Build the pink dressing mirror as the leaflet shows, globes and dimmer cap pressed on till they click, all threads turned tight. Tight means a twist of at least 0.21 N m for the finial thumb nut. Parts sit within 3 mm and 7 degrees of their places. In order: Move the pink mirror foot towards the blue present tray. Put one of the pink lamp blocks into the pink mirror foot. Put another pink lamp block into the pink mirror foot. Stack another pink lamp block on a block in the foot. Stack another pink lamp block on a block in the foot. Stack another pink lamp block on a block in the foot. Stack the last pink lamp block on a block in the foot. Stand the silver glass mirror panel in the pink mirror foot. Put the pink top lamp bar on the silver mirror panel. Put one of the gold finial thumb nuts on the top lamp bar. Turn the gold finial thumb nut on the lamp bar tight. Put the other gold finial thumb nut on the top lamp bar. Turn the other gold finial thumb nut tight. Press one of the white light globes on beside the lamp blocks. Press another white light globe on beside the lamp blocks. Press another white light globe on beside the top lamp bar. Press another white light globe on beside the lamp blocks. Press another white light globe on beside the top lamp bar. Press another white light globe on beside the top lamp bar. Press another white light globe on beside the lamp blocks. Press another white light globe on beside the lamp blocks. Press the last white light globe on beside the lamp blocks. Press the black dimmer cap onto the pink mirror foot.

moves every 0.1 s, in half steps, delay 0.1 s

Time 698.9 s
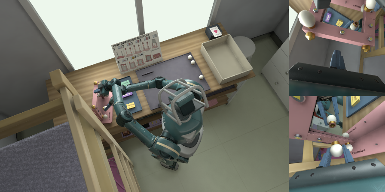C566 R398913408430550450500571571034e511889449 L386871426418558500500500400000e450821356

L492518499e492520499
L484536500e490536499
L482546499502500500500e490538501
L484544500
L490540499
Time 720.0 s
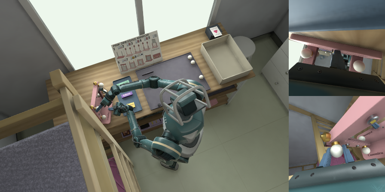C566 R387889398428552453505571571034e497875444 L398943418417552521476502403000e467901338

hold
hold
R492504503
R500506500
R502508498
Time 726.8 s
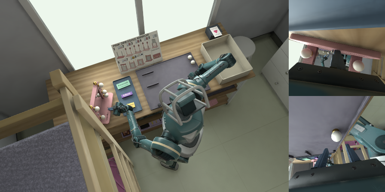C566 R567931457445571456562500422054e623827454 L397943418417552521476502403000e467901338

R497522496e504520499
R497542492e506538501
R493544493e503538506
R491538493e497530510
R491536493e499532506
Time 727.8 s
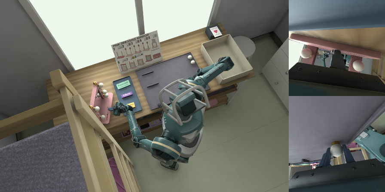C566 R566945454445571456562500422035e623839456 L397943418417552521476502403000e467901338

hold
R496468503
R492434501502500500500
R475416497505496503500
R453416497507490507500
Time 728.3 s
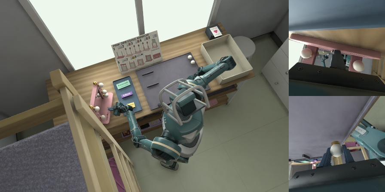C566 R565935453445571457562501422034e625834453 L397943418417552521476502403000e467901338

R426430492514484512500
R406448489519478518500
R397458488521476519500
R396462491523476519500
R394462491523476519500
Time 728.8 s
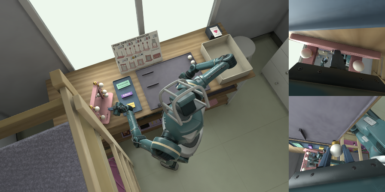C566 R547920451443570458573519434034e624826452 L397943418417552521476502403000e467901338

R393462489523476519500
R393464489523476519500
R394466491523476519500e459526552
R394468491523476519500
R394468491525478519500
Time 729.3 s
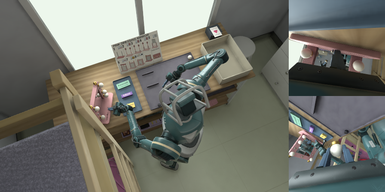C566 R516909447440569460579548463034e614831466 L397943418417551522476502403000e467901338

R394470491525478519500
R392470491525476519500
R392472491525476517500
R392474491527476516500
R392476491527476518500
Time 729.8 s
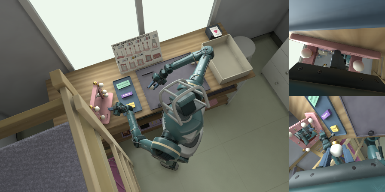C566 R488899444437567462574567494034e595841480 L397943418417552521476502403000e467901338

R392476491527478518500
R392478491527478516500
R391478489527476516500e397522517
R389480490527476518500
R389482490527478516500
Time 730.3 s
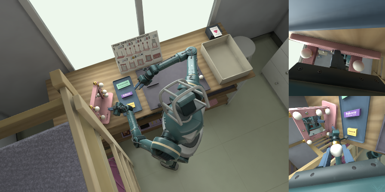C566 R459892440433566464559576528034e568851488 L397943418417551521476502403000e467901338

R391482489527478516500
R391484487529478516500
R389484488529478516500
R389486488529478516500
R391488485529478516500e409494469
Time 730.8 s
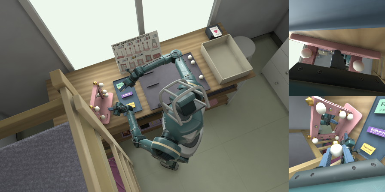C566 R431886436430564467538571559034e539854485 L397943418417551521476502403000e467901338

R391490485529478516500e410488462
R389490486529478516500
R391492485528480514500
R405496485526482512500
R424498489520486511500
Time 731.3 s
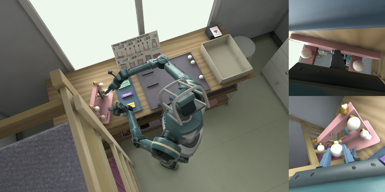C566 R405882431428562469516558580034e514852474 L397943418417551521476502403000e467901338

R453502499511492507500
hold
R493506505
hold
R494512501
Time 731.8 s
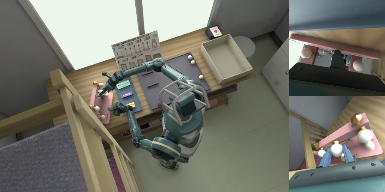C566 R395880429427561471507550586034e506852467 L397943418417552521476502403000e467901338

R490532489
R485550478500502498500
R477552477
R471538484500502500500e479508477
R471524494
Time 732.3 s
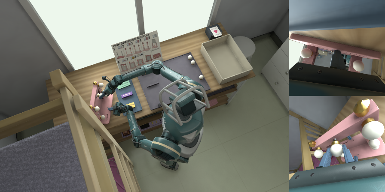C566 R393887425427562471508550586034e504855464 L397943418417552521476502403000e467901338

R474512502
R482508505
hold
hold
hold
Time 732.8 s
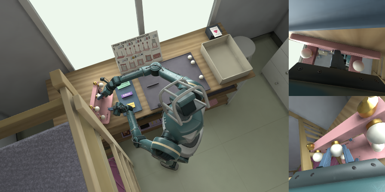C566 R389889424426561472508550586034e501855461 L397943418417552521476502403000e467901338

R484508504
R477506505
R471504506
R467504507
R467504509500502502500
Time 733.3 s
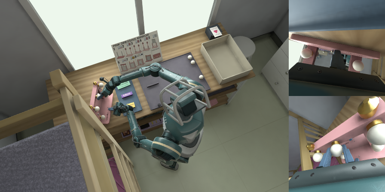C566 R389889424428563471508550586035e500855459 L398943418417552521476502403000e467901338

R467502509
hold
hold
R484508504
R500512502
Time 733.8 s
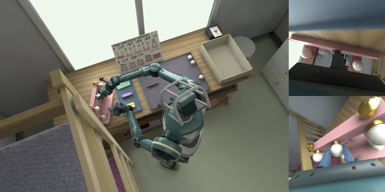C566 R389889424428563471509549587034e499855459 L398943418417552521476502403000e467901338

R502512500
R502512500
hold
hold
R498510500
R494508503500500498514
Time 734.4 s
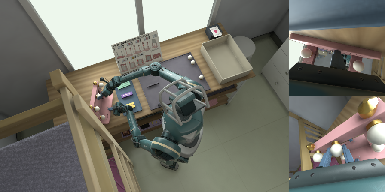C566 R389889424426561472508549586034e501855461 L397943418417552522476502403000e467901338

R494508503
hold
hold
R499502506
R518486514
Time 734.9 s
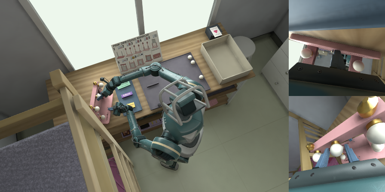C566 R389889424426562472509549587048e501855460 L397943418417552522476502403000e467901338

R542470524500500498505e537478545
R561474544501498490500e552472555
R573490560502496484500e558480554
R577506572503494477500e562484550
R577516576503494475500e557484542
